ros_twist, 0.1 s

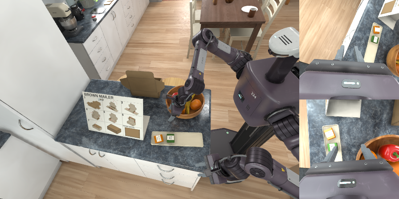R 544 -44 1053, 36 -8 -93, -21 -98 1, 76. L 473 304 1082, 49 -21 -85, 0 -97 24, 30. Base. Camera 625 472 1885, 3 -62 -79, -99 11 -13

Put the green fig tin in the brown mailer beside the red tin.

right_twist: {linear: {x: 0.047, y: 0.203, z: -0.083}, angular: {x: 0.05, y: 0.15, z: 0.07}}
right_gripper: {position: 0.076}
left_twist: {linear: {x: 0.000, y: 0.000, z: 0.000}, angular: {x: 0.00, y: 0.00, z: 0.00}}
left_gripper: {position: 0.030}
cmd_vel: {linear: {x: 0.000, y: 0.000}, angular: {z: 0.00}}
